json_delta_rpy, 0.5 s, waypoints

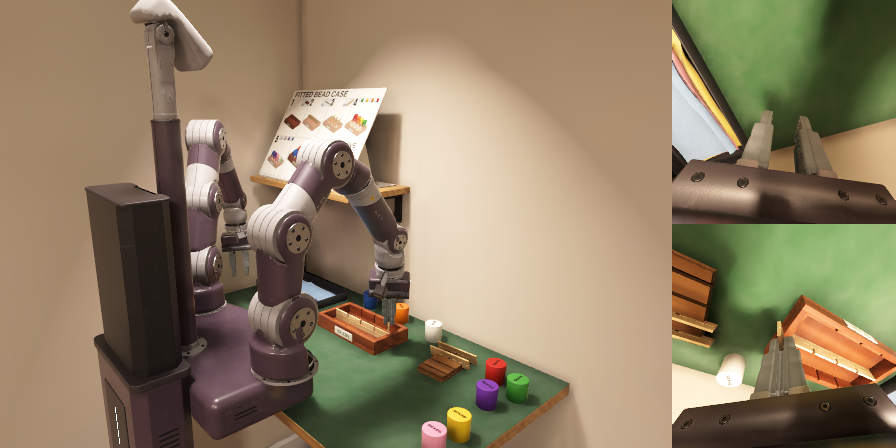R 407 -129 95, 15 13 -98, -66 75 0, 3. L 287 393 102, 3 -3 -100, -86 51 -4, 27. Base. Camera -412 -913 613, 62 75 -24, 77 -64 0

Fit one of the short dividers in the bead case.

{"right": {"position": {"x": -8.2, "y": 141.3, "z": -4.8}, "rotation": {"roll": 0.0, "pitch": -0.1, "yaw": -34.6}, "grip": 0.00}, "left": {"position": {"x": 0.1, "y": 0.3, "z": -0.2}}}
